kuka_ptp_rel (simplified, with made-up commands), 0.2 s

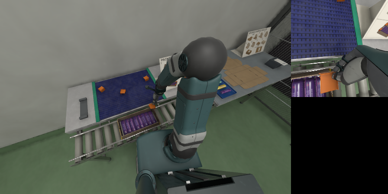R joints -3 17 135 22 34, 399 49 932, -43 32 -85, 74 -41 -53, 0, tips 15 39 124, 21 55 125, 4 50 125. Torso joints 668. Base. Head -7 56. Camera 11 164 1607, 56 -7 -83, -12 -99 0

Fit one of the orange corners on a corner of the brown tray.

PTP_REL {A1 -0.01, A2 -0.07, A3 0.10, A4 -0.05, A5 0.01}
